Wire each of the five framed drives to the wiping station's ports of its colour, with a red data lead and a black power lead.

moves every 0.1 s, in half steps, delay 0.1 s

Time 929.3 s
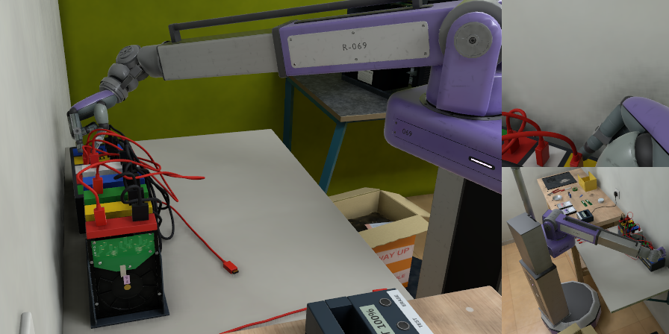C526 R417631531510580441407487466000t516537622i516562622m507532572r492529564l482530557e459590560

R502500495527504510500t501518493i502484495m500500499
R502502495527504510500t501519492i502482495
R502504495519502507500
R502504495r500500498
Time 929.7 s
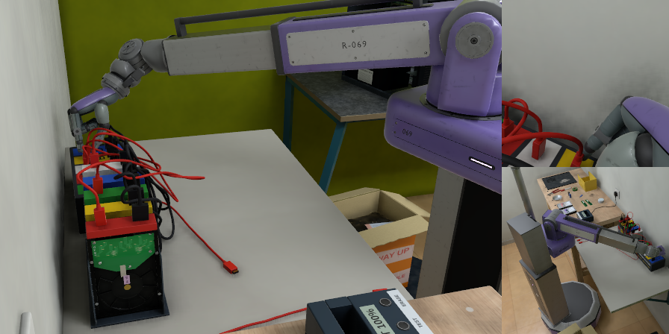C526 R417631531502590457407487467000t516538622i516562622m507532570r492529564l482530557e463586554

Rt501519492
hold
hold
R499504498504500494500t501521491i503481494
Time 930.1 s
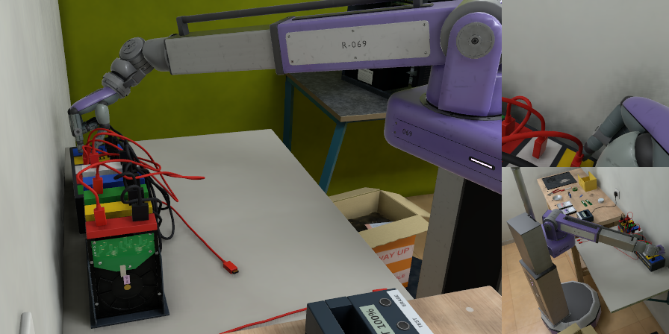C526 R417631531501592460407487466000t516537622i516561622m507532570r492528564l482530557e463585552

R496504497506500489500i503480494
R494504496506500484500
R494504496505498482500t502521491
R494504496506498484500
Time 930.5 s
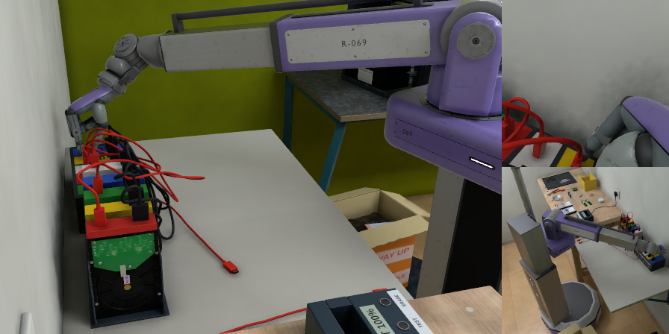C526 R417631530508592463406494466000t516536622i516560622m507532570r492528564l482530557e461583552

R494504496507498486500
R496506497
R499506498502498495500
R499506498501500497500
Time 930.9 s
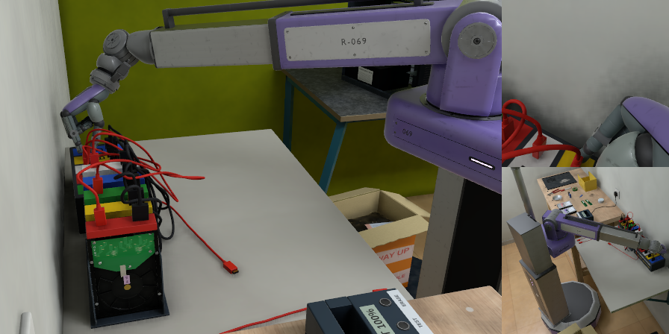C526 R416630530515593465406502465000t516535623i516559622m507532570r492528564l482530557e456581551

hold
hold
Ri503484495
hold
R502506499
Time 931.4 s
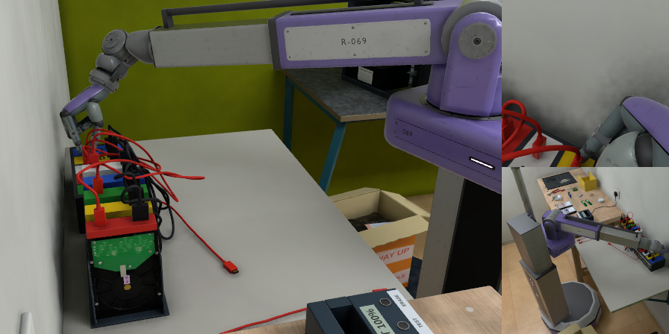C526 R416630530516592465406503465000t516535623i516559622m507532570r492528564l482530557e455581551

R502502499
hold
R504502498501500497500
R504502498502500495500
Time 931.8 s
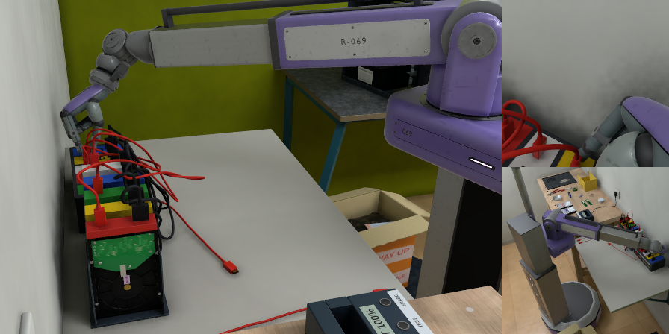C526 R416630530516592466406503465000t516535623i517559622m507532570r492528564l482530557e456581551

R502502499504500494500
R502504499
R502506499
hold
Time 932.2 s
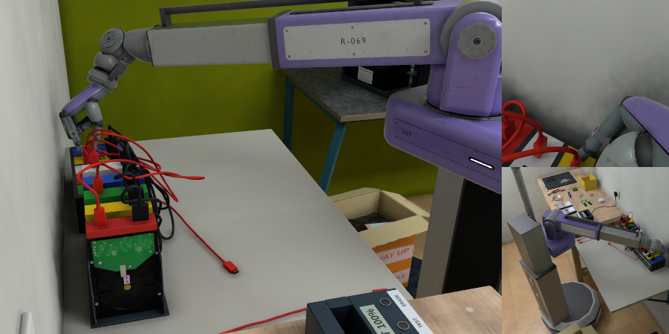C526 R416630530519592467407507465000t515535623i518559622m507532570r492528564l482530557e455580550

R500506500
Rt503524490
R500506500
hold
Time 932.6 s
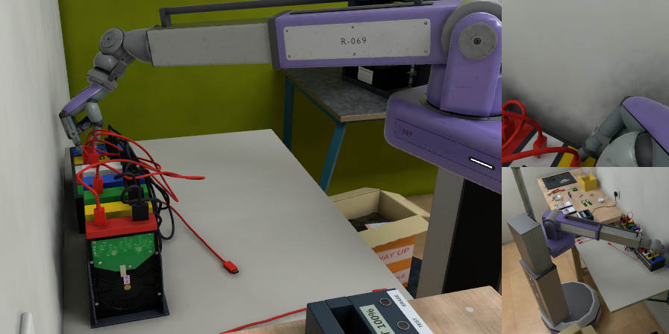C526 R416631530519592467407507465000t515535623i518559622m507532570r492528564l482530557e454580550

hold
R502504499500502500500
R502502499501508497500
R503502501502510495500
R501504502502512495500t504524490
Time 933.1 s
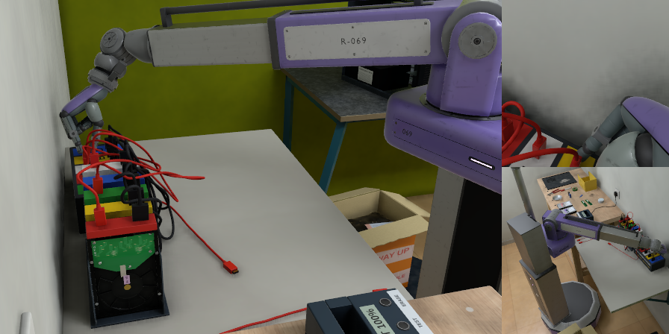C526 R416630530519592466406507468000t515535623i518559622m507532570r492528564l482530557e455580550

R500504500504510494500
R500504500503508492500
hold
R500506500501500497500
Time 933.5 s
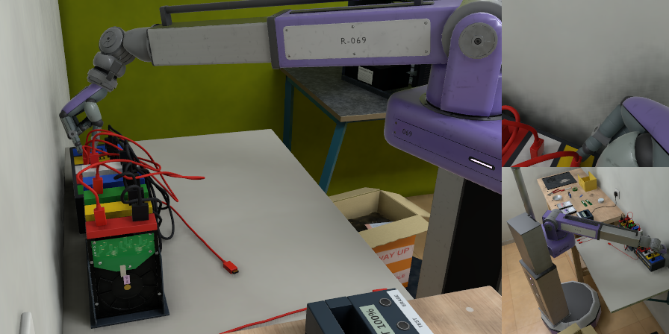C526 R416631530521592466404512474000t515535623i518559622m507532570r492528564l482530557e455579549

R499506498
hold
hold
Rt505529486i502480493
